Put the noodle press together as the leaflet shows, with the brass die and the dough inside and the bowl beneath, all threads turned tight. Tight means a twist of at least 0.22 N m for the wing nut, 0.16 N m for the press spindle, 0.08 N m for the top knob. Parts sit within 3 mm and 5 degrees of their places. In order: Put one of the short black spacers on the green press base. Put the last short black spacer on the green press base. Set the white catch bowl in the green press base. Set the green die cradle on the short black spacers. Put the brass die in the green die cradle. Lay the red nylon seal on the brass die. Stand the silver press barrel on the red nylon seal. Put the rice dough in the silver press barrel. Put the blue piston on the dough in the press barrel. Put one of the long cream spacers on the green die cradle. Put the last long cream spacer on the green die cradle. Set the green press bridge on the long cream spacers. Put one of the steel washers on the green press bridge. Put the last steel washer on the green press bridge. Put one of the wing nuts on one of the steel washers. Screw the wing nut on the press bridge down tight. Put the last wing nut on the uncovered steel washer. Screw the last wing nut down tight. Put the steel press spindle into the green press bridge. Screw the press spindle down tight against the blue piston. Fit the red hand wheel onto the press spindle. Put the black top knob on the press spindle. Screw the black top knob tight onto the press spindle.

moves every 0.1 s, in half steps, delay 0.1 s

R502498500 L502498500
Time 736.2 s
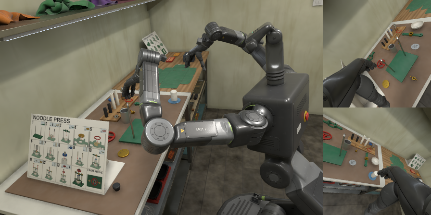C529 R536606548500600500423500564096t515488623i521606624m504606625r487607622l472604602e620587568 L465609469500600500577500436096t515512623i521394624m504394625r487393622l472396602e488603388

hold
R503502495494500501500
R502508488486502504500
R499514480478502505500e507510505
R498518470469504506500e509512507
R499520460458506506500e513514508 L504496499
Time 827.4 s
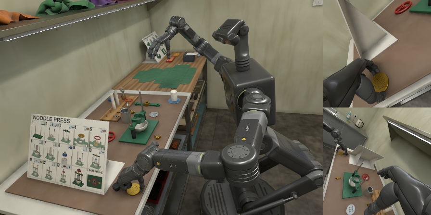C529 R489589556478596481427471438096t515488623i521606624m504606625r487607622l472604602e558599626 L453680405500600500596500471054t514490624i523420625m506421625r490458559l479460554e545617365

L476500416
L476502416
L477502418
L479502422
L481500432t501493500i500502500m500502500
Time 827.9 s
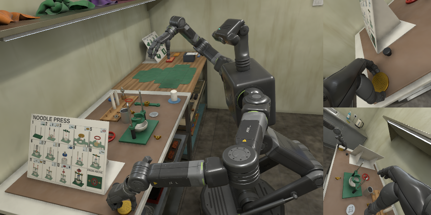C529 R489589556478596481427471438096t515488623i521606624m504606625r487607622l472604602e558599626 L447680384500600500596500471054t514490624i523420625m506421625r490458559l479460554e546619365

L484500444e483500508
L491502465
L496500484
L499500496
Lt498494500m500503499
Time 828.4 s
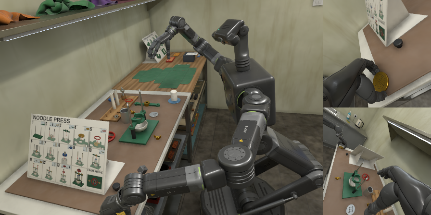C529 R489589556478596481427471438096t515488623i521606624m504606625r487607622l472604602e558599626 L444680374500600500596500471054t516489624i524420625m506420625r490458559l479460554e543619366

hold
L500500498t499494500i499503500
L496502488511500494500t500493500i499504500r499500499
L495504478523500493500t500494500m500502500r500500499
L495504480523500493500t500498500i500501500m500501500
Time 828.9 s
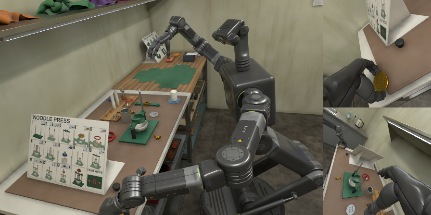C529 R489589556478596481427471438096t515488623i521606624m504606625r487607622l472604602e558599626 L444680372502600505596500471053t514488624i524420625m506421625r490458559l479460554e542620367

L499504492518500496500t500501500i500499500m500499500r500500501
L500506500t500502500i500498500m500498500
L502508502t500502500i500498500m500498500
L500506502t500502500i500497500m500498500
L502502502t500503500i500497500m500496501
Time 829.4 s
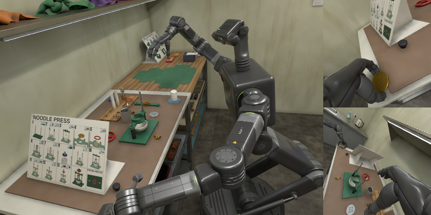C529 R489589556478596481427471438096t515488623i521606624m504606625r487607622l472604602e558599626 L443682371504599516596500471058t515491624i524418625m506420624r490458560l479460553e538623370

L502500502500500498500
Lt500496500i500504500m500501501r500501507l500501506
Li500505500m500504501
Lt500495500i500505500r500501505
Lt501500500i500505500m500504500
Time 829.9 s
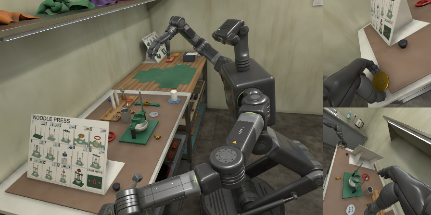C529 R489589556478596481427471438096t515488623i521606624m504606625r487607622l472604602e558599626 L443682371504599516596500471056t515491624i524419625m507420625r490459566l478461559e538623370

Lt501498500i500501500m500501500
Lt501493500i499502500m500502500r500500498l501500499
Lt500491500r500500497l501500497
Li500503500m500503500r500500497
Li500504500r500500497l500500497
Lr500500497
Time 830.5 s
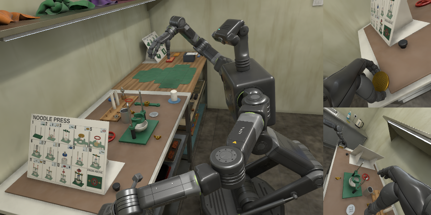C529 R489589556478596481427471438096t515488623i521606624m504606625r487607622l472604602e558599626 L443682371504599516596500471054t515489625i524420625m507420625r490460563l479461557e538623370

Lr500500497l500500498
Lr500500497l501499498
Lt501490499i499505499m499505499l501499498
L502500502r500499498l500499498
L502496502t501489499i500506499m499506499r500499498l500499498
L502494502i500506500m500505500
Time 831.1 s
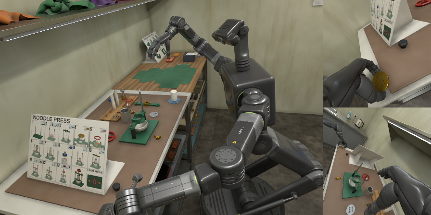C529 R489589556478596481427471438096t515488623i521606624m504606625r487607622l472604602e558599626 L443682371505599516596500471054t515489624i523420625m506421625r490459559l479459553e538623370

L502488502
L502482502r499499499l500499499
L502482502
L500488502
L500492502t500490499r500499499
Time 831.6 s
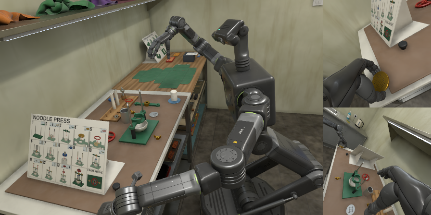C529 R489589556478596481427471438096t515488623i521606624m504606625r487607622l472604602e558599626 L443680371505599516596500471054t515489624i524420626m506421625r490458557l478458551e538622369

hold
hold
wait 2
L503494504
hold
hold
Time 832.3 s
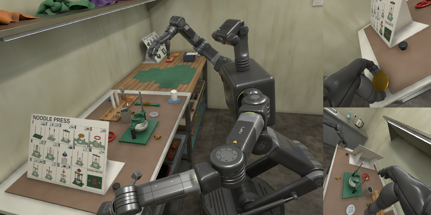C529 R489589556478596481427471438096t515488623i521606624m504606625r487607622l472604602e558599626 L443679371505599516596500471054t514489624i524420626m506421625r490458556l478458551e538622369

hold
L503478504t501487499i499507499m500506498r500499500
L504462512t501486499
L510452541
L518456574m500506499e528474484
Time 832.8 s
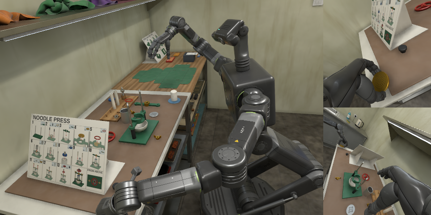C529 R489589556478596481427471438096t515488623i521606624m504606625r487607622l472604602e558599626 L443675373505599516596500471053t514489624i524421625m506422625r490457556l478458551e539620369

L523458596e528474484
L525462606e521480489
L525470608e513486494
L525470608e506486497
L527472609500500500500e500486500
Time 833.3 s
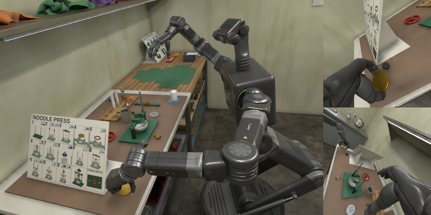C529 R489589556478596481427471438096t515488623i521606624m504606625r487607622l472604602e558599626 L449666398505599515596500471053t514489624i524421625m506422625r490457556l478458551e545615365

L527474609498500500500e489488506
L527472609496500503500e481486511
L529474609494500503500e474482516
L529474609494500501500e467480521
L529476609494500501500e457480528
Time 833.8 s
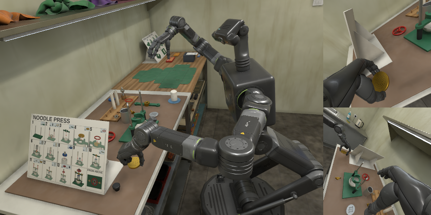C529 R489589556478596481427471438096t515488623i521606624m504606625r487607622l472604602e558599626 L455660426503599512596500471053t514489624i524421625m506422625r490457556l478458551e542611367

L527476609494502501500e454478533
L527476609494502503500
L527476609494500503500
L527478609492500501500
L523478610492500501500e435470570
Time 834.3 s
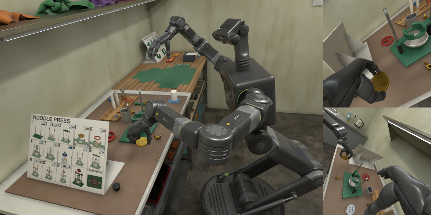C529 R489589556478596481427471438096t515488623i521606624m504606625r487607622l472604602e558599626 L462655454502600506596500471053t514489624i524421625m506422625r490457556l478458551e530606376

L521478610494500503500e438466577
L521478612494500503500e441468583
L517478611494500503500e444470592
L511480610
L501480609
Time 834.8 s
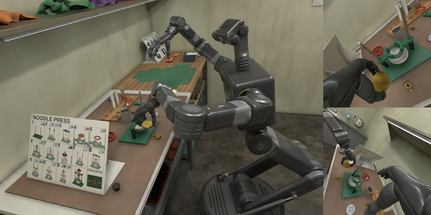C529 R489589556478596481427471438096t515488623i521606624m504606625r487607622l472604602e558599626 L466650483500600500596500471053t514489624i524421625m506422625r490457556l478458551e514598397

L486484605
L469488601e468494603
L445496586e475504594
L428506564e481512581
L436518535
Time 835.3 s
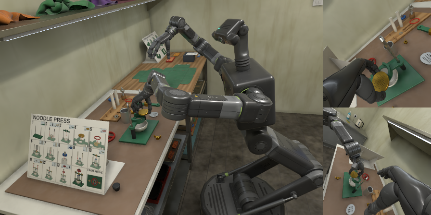C529 R489589557478596481427471438096t515488623i521606624m504606625r487607622l472604602e558599626 L458648509501600499596499471053t514489624i524421625m506422625r490457556l478458551e504596423

L455526512
L478518499
hold
hold
hold
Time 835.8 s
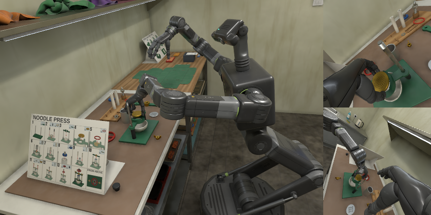C529 R489589556478596481427471438096t515488623i521606624m504606625r487607622l472604602e558599626 L449652512501600500596499471053t514489624i524421625m506422625r490457556l478458551e502600431

hold
hold
L501496496
L501496494
L501496494
hold
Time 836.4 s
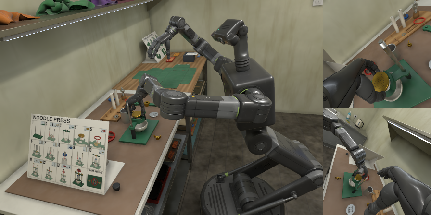C529 R489589557478596481427471438096t515488623i521606624m504606625r487607622l472604602e558599626 L449652512500600500596500471053t514489624i524421625m506422625r490457556l478458551e502600430

L502498498
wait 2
L502498498
L502502498
L501506496
L501510496
